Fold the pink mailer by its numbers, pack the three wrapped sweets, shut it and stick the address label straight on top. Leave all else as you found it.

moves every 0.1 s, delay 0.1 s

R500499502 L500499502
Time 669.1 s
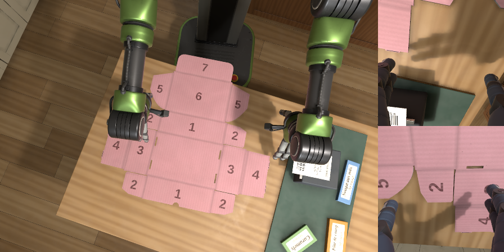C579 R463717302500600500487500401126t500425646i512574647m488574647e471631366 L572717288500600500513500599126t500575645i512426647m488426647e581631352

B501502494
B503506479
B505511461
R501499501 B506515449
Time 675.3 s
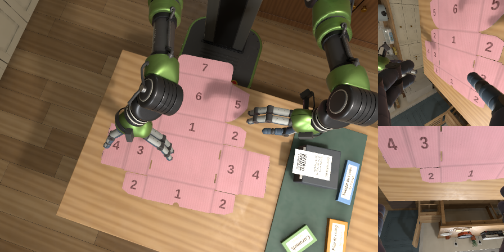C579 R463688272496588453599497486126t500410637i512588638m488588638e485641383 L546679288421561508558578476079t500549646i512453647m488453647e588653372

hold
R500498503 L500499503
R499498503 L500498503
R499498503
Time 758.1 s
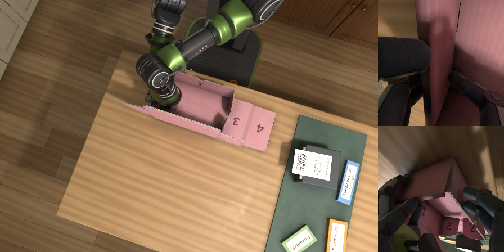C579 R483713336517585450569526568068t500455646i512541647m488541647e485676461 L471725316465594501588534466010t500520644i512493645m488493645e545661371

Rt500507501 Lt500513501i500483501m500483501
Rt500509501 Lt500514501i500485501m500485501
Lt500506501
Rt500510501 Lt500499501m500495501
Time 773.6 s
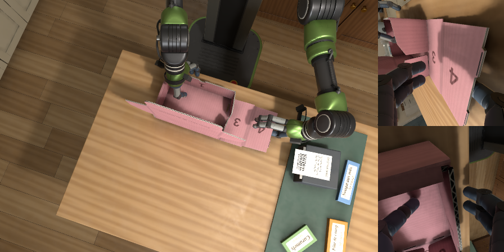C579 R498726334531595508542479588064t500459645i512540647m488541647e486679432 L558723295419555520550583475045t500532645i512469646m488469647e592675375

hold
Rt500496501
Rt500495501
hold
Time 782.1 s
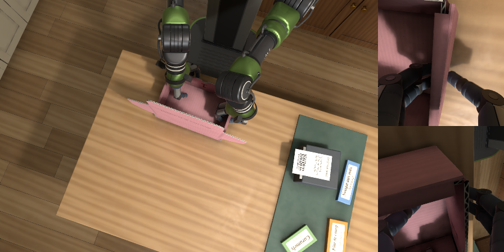C579 R498727333530595504544483588062t500462645i512540647m488541647e486679432 L530725303477597497592521466013t500516644i512485645m488486645e575675381

hold
Rt500491501
hold
Rt500490501
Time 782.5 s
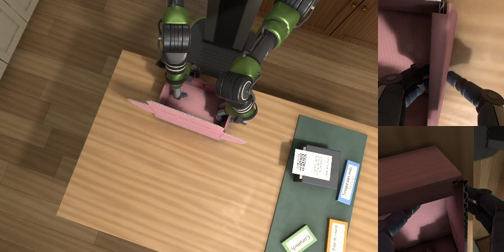C579 R498727333530595504544483588062t500461645i512540647m488541647e486679432 L530725303477597497592521466010t500514644i512487644m488487645e575675381

hold
Rt500489501
hold
Rt500489501 Li500509497
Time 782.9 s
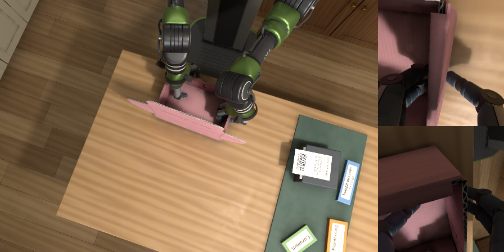C579 R498727333530595504544483588063t500461645i512540647m488541647e486679432 L530725303477597497592521466009t500514643i512488644m488488645e575675381

Rt500488501
hold
Rt500487501
L499498501501500502500
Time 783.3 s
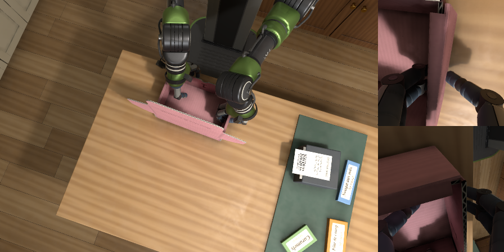C579 R498727333530595504544483588063t500460645i512540647m488541647e486679432 L530725303477597497592521466008t500514643i512489644m488489644e575675381

L500497501502500505500
Rt500486501 L501497501503500509500t500479490m500515494
L501496501504500511500
L501496501504500511500t500479490i500508497m500515494
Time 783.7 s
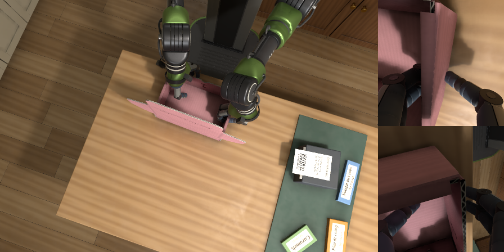C579 R498727334530595504544483588063t500460645i512540647m488541647e486679433 L531725303468595500590530467005t500512643i512490644m488490644e577676381

Rt500485501 Lm500516493
hold
Li500509496
Rt500485501
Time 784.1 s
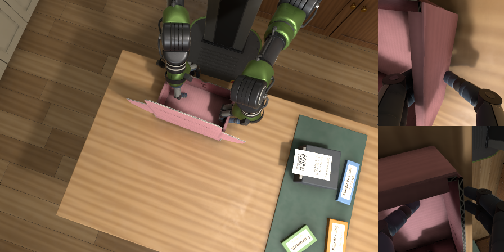C579 R498726334530595504544483588064t500460646i512540647m488541647e486679433 L531725302463593502588536467005t500511643i512490644m488489645e578676382

L499498501
Rt500484501
hold
Rt500477499i500506500m500506500 L498499501500500498500
Rt500476499 L497501501497500491500m500518491
R500507502t500475498 L497503500495501484500
R502495501504501499500t500474498 L496504500493501480500
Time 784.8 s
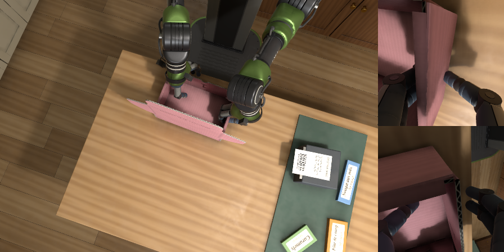C579 R498726334530595504544483588073t500455646i512545647m488546647e486679433 L531725302472596499590526466004t500511643i512490644m488490645e576676381

R504481500503502499500t500476497 L496504500493501482500
R504466499 L497503501496500488500
R501453500501501499500t500510501 L500503501498500495500
R497445503t500517502
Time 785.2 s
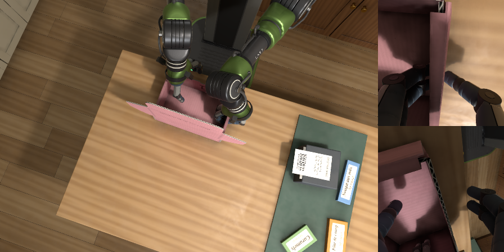C579 R499716334531595506546480587095t500434644i512546647m488546647e486679430 L530726302488599493593509464004t500511643i512490644m488491644e573675380

R494449504t500518502
R495467503
hold
R499497501
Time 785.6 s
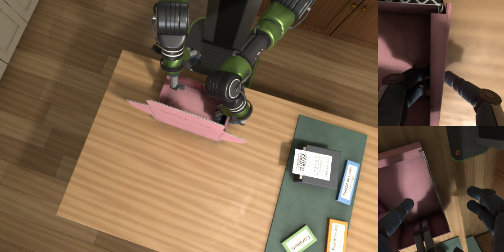C579 R497703335531595506546480587077t500451646i512546647m488546647e486679427 L530726302487599493593509464004t500511643i512490644m488490644e573675380

hold
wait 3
R502500500
hold
hold
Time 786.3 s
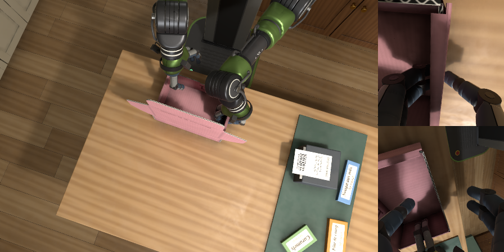C579 R497703335531595506546480587077t500452646i512546647m488546647e486679427 L530726302487599493593509464004t500511643i512490644m488490644e573675380

hold
R483491496506512500500t500502500i500498500m500497500
R466482492512523500500t500510500i500489500m500489500
R459479489515532499500t500511500i500488500m500488500
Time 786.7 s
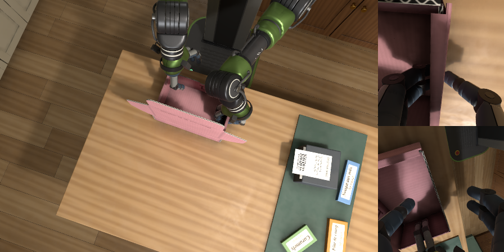C579 R496703334531595507548478585077t500452646i512546647m488546647e486679425 L530726302487599493593509464004t500511643i512490644m488490644e573675380

R465484488515534497500t500511500i500488500m500488500
R476491488513535494500t500512500i500488500m500488500
R484496488511535491500t500512500i500488500m500488500
R490501488509535489500t500513500i500488500m500488500
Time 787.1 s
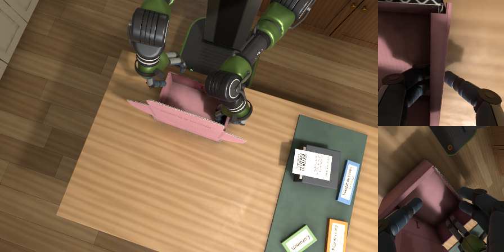C579 R483696329541591509578460548047t500467646i512531647m488531647e482675410 L530726302487599493593509464004t500511643i512490644m488490644e573675380

R494504489507536488500t500513500i500487500m500488500
R497507489505536487500t500513500i500487500m500488500
R499510491503536486500t500507500i500495500m500495500
R501512491500535486500t500508497i500494498m500494498
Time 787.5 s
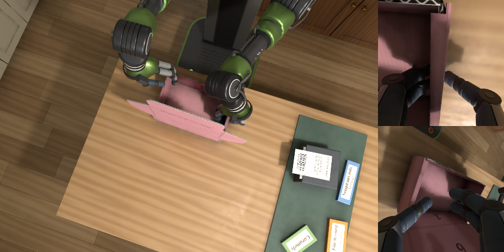C579 R481697325554584497584447512021t500480646i512518647m488519647e480674408 L530726302487599493593509464004t500511643i512490644m488490644e573675380

R503513492498533487500t500504500i500496500m500497500
R503509495498523491500t500507497i500494498m500495498
R502504498499512495500t500513494i500489496m500490496
Rt500501500i500499500m500498500
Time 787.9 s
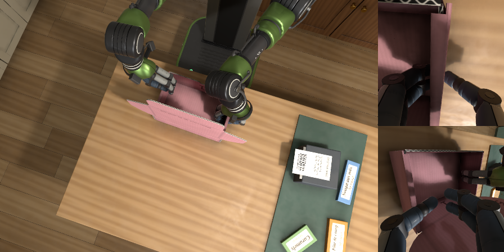C579 R482702322561574472572433480006t500489644i512511646m488513646e480676413 L530726302487599493593509464004t500511643i512490644m488490644e573675380

Rt500502500i500498500m500499500
Rt500505498i500495498m500496499
Rt500497501i500501501m500502501
Rt500502500i500498500m500498500 B506507500
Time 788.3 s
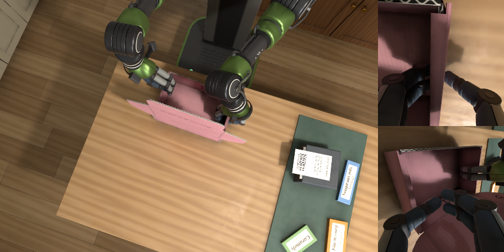C579 R481702321561574471571433478000t500495642i512506644m488508644e480676413 L530726302487599493593509464004t500511643i512490644m488490644e573675380

Rt500494503i500504502m500504502 B515519500
Rt500495503i500504502m500502502 L502503499 B525530500
B531537500
B533540500
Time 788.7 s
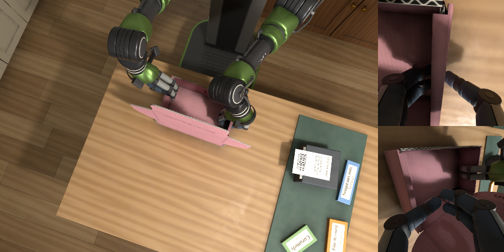C579 R487701313561573471571433479003t500490645i512509646m488511646e487676401 L536726293488599493593509464004t500511643i512490644m488490644e581675368

Ri500501500 B530536500
B522526500
B510512500
hold
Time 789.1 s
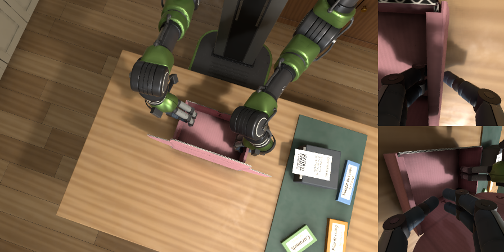C579 R498702296561574472571433478006t500488646i512511647m488511647e495676389 L546726276487599493593510464003t500510643i512489644m488490644e588675356

hold
hold
R502500498
hold
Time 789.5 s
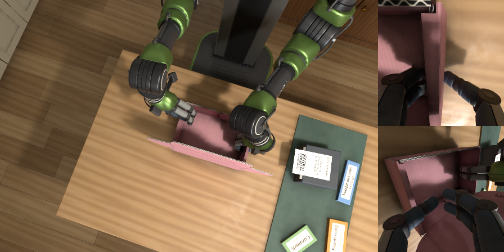C579 R496701298561574471571433479006t500488646i512511646m488511647e495676389 L545726278488599493593509464004t500510643i512488644m488490644e588675356

hold
hold
hold
hold
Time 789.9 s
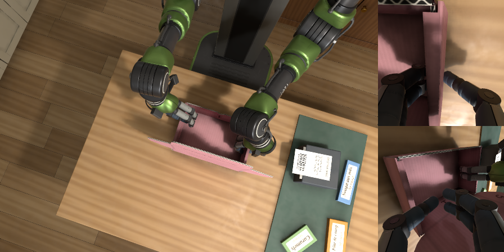C579 R497702297561574471571433478006t500488646i512511646m488511647e495676389 L546726277487599493593509464003t500510643i512489644m488490644e589675356

hold
hold
L501500500500500500500t500484492i500510497m500516493
Lt500493497i500504499m500508497
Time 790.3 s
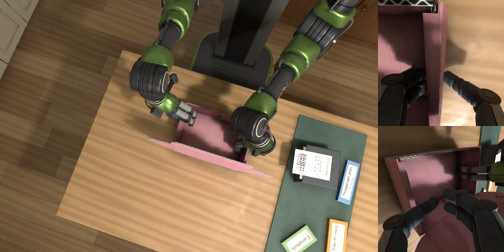C579 R497702297561574471571433478006t500488646i512511646m488511647e495676389 L546726277487599493593509464003t500510643i512489644m488490644e589675356

Lt500501500i500499500m500500501
Lt500502500i500498500m500498500
Lt500503500i500497500m500497500
Lt500503500i500496500m500497499
Lt500509501i500493501m500492501
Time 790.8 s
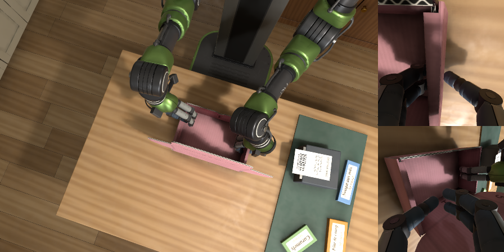C579 R497702297561574471571433478006t500488646i512511646m488511647e495676389 L546726277488599493593509464009t500513643i512486645m488487645e589675356

Lt500509501i500493501m500490501
Lt500508502m500492502
Li500496501
L500499501t500503501
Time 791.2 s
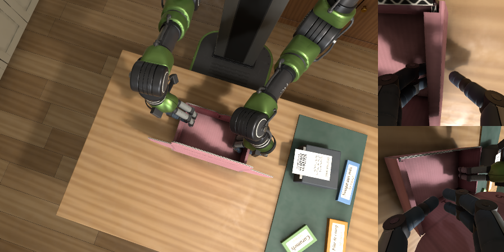C579 R497702297561574471571433478006t500488646i512511646m488511647e495676389 L546726277488599493593509464025t500521644i512480646m488479646e589675356

L500492500501499500500
L499482499502497500500
L500472499503496502500
L500467500503498503500
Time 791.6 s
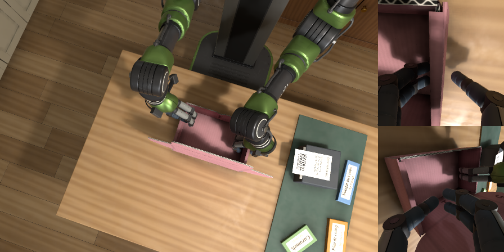C579 R497702297561574471571433478006t500488646i512511646m488511647e495676389 L545722276488599494594510467029t500524645i512478646m488477647e587674354

L501464500502500506500
L502462501502501509500
L503470501502501508500
L502483501
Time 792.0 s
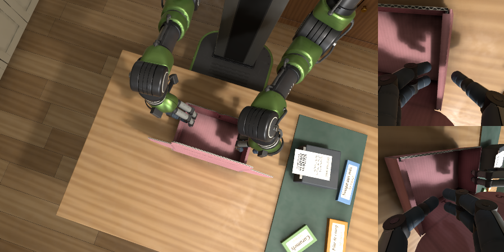C579 R497702297561574471571433478006t500488646i512511646m488511647e495676389 L545711276481598497593517467030t500524645i512477646m488477647e588674353

hold
hold
hold
hold
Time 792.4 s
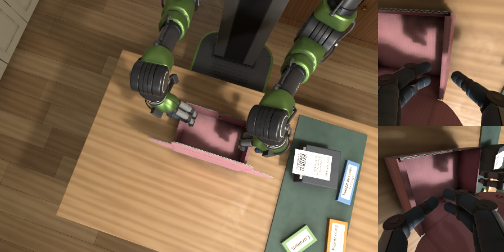C579 R497702297561574471571433478006t500488646i512511646m488511647e495676389 L545707276477597498592521467030t500524645i512477646m488477647e588674352

hold
hold
L502500501
hold
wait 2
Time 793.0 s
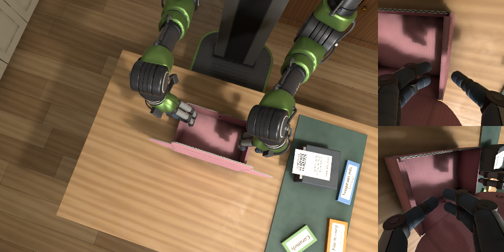C579 R497702297561574471571433478006t500488646i512511646m488511647e495676389 L546707276477597498592521467030t500524645i512477646m488477647e588674352

R500502499500499500500 L495493504502501509500t500495500i500505500m500506500
R499504497500498500500 L489488508505502519500t500489500i500511500m500512500
R499505495 L488488508509502525500t500489500i500511500m500511500
R499505494500498501500 L492494506512502525500t500495499i500504499m500504499
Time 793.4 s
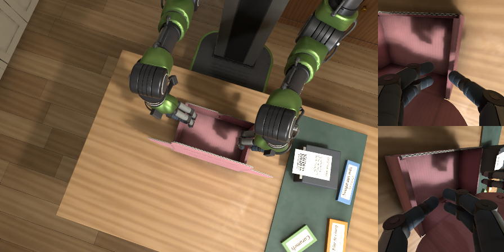C579 R497703296562574473571433480006t500488646i512511646m488511647e495676388 L542704278461592504586538467013t500516645i512485647m488486647e591674353

R499506494500498501500 L497501503512502525500t500498500i500502500m500503500
R499506495500497501500 L500507502510501525500t500496499i500503499m500504499
R499504498 L501506501506501518500t500488495i500510497m500510496
Lt500499500i500501500m500501500
